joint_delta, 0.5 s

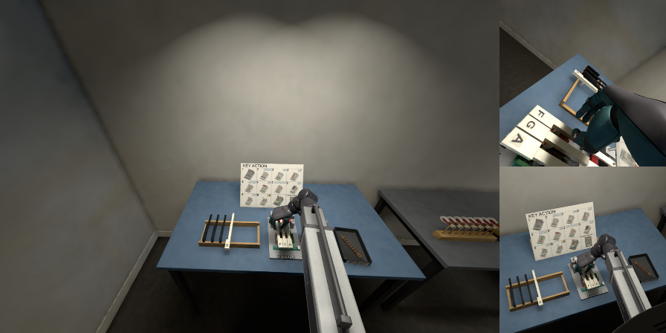R joints 8 86 78 38 -91 -97, 589 41 135, 0 3 -100, 3 100 3, 19, tips 15 30 122, 24 63 122, 6 64 123, -8 30 74, -17 30 65. Torso joints 693. Base. Camera 42 173 872, 83 2 -56, 3 -100 0

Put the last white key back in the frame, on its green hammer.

R365500502499581602501t500500500i500502501m500501500r500501504l499502505 B500500500
